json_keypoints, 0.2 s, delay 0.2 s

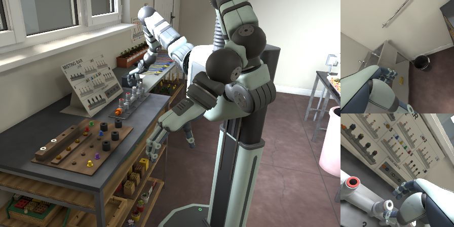R 160 -671 114, 1 -2 -100, 58 -81 2, 34, tips 13 16 105, 20 63 105, 6 63 105, -8 34 55. L 407 351 345, 0 0 -100, -100 0 0, 81, tips 13 10 103, 18 -89 104, 3 -89 105, -11 -90 102. Base. Camera 631 789 662, -40 -81 -43, -91 42 5
{"right": {"points": [159.2, -668.4, 234.4, 144.0, -649.1, 113.9, 175.7, -693.1, 115.0], "thumb": [12.7, 16.0, 104.8], "index": [19.9, 62.5, 105.4], "middle": [5.6, 63.3, 104.9], "ring": [-8.1, 33.7, 55.2]}, "left": {"points": [407.4, 351.3, 464.6, 356.9, 351.4, 344.7, 457.5, 351.4, 344.5], "thumb": [12.6, 10.3, 103.3], "index": [17.8, -89.0, 104.3], "middle": [3.4, -89.5, 105.3], "ring": [-10.6, -90.1, 102.1]}, "base": [0.0, 0.0, 0.000]}

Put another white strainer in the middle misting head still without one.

{"right": {"points": [214.0, -625.0, 259.7, 196.9, -607.4, 139.1, 232.7, -648.2, 140.3], "thumb": [12.8, 16.1, 104.8], "index": [19.6, 62.6, 105.4], "middle": [5.6, 63.4, 104.9], "ring": [-8.1, 33.7, 55.3]}, "left": {"points": [407.6, 352.0, 464.2, 357.2, 352.0, 344.3, 457.8, 351.9, 344.2]}}
